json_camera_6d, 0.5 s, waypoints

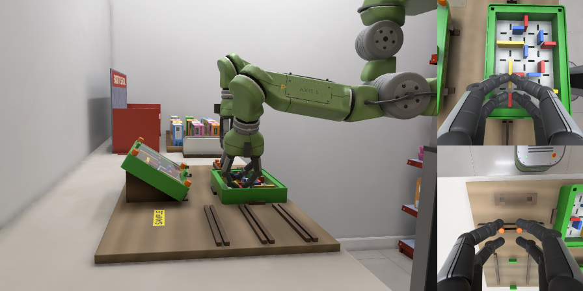R 36 -3 1183, -2 99 15, 15 15 -98, 20, tips 18 -18 147, 18 18 147, -18 18 147, -18 -18 146. L 49 87 893, -8 84 54, 99 0 14, 0, tips 18 6 146, 18 -7 146, -18 -9 146, -18 10 146. Base. Camera 277, 2 -99 -15
{"right": {"position": [0.036, -0.003, 1.183], "rotation": [0.988, -0.005, 0.153, 0.152, 0.150, -0.977], "gripper": 0.020, "thumb": [0.018, -0.018, 0.147], "index": [0.018, 0.018, 0.147], "middle": [-0.018, 0.018, 0.147], "ring": [-0.018, -0.018, 0.146]}, "left": {"position": [0.049, 0.087, 0.893], "rotation": [-0.120, -0.548, 0.828, 0.990, -0.001, 0.143], "gripper": 0.000, "thumb": [0.018, 0.006, 0.146], "index": [0.018, -0.007, 0.146], "middle": [-0.018, -0.009, 0.146], "ring": [-0.018, 0.010, 0.146]}, "base": [0.000, 0.000, 0.000]}

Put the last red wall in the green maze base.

{"right": {"position": [0.036, -0.003, 1.183], "rotation": [0.988, -0.005, 0.153, 0.152, 0.150, -0.977], "gripper": 0.020, "thumb": [0.018, -0.018, 0.147], "index": [0.018, 0.018, 0.147], "middle": [-0.018, 0.018, 0.147], "ring": [-0.018, -0.018, 0.146]}, "left": {"position": [0.049, 0.087, 0.893], "rotation": [-0.121, -0.549, 0.827, 0.990, 0.000, 0.144], "gripper": 0.012, "thumb": [0.018, 0.014, 0.146], "index": [0.018, -0.014, 0.146], "middle": [-0.018, -0.014, 0.146], "ring": [-0.018, 0.014, 0.146]}, "base": [0.000, 0.000, 0.000]}
